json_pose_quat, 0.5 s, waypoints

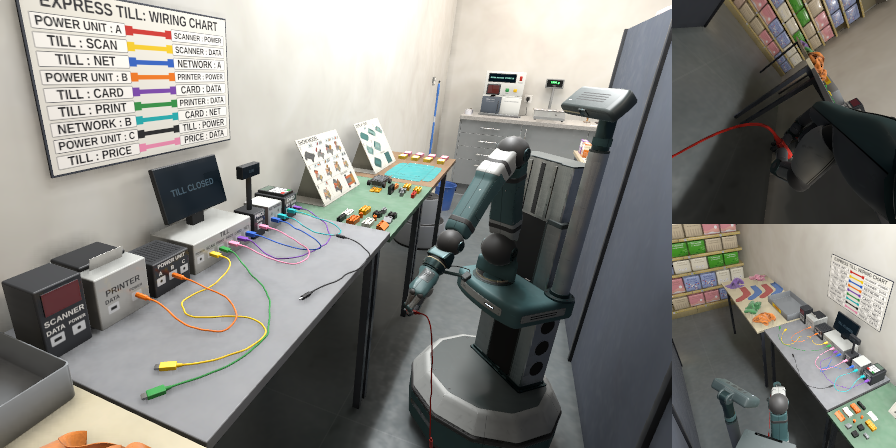R 495 170 706, 28 -7 -96, 82 54 20, 0, tips 18 35 106, 19 55 108, 7 45 62. Base. Camera 1057 1011 1343, -34 -87 -36, -94 34 5
{"arm": {"position": [0.495, 0.170, 0.706], "rotation": [0.141, 0.479, 0.866, 0.039], "gripper": 0.000, "thumb": [0.018, 0.035, 0.106], "index": [0.019, 0.055, 0.108], "middle": [0.007, 0.045, 0.062]}, "base": [0.000, 0.000, 0.000]}

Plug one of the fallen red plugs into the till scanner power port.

{"arm": {"position": [0.495, 0.170, 0.762], "thumb": [0.020, 0.049, 0.099], "index": [0.022, 0.041, 0.098]}, "base": [0.000, 0.000, 0.001]}
